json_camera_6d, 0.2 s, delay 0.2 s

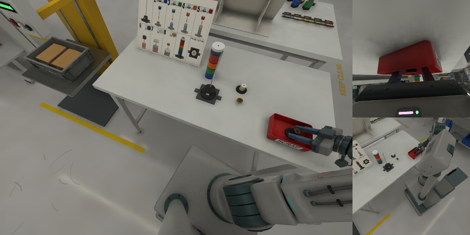R 515 63 592, -48 -24 84, -78 56 -28, 46. Base. Head 33 63. Camera 1363, 0 -46 -89
{"arm": {"position": [0.515, 0.063, 0.592], "rotation": [0.407, 0.790, 0.458, -0.775, 0.564, -0.284], "gripper": 0.046}, "base": [0.000, 0.000, 0.000], "head": [0.575, 1.097]}

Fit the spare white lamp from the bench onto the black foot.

{"arm": {"position": [0.513, 0.033, 0.549], "rotation": [0.432, 0.773, 0.465, -0.747, 0.595, -0.296], "gripper": 0.046}, "base": [0.000, 0.000, 0.000], "head": [0.575, 1.097]}
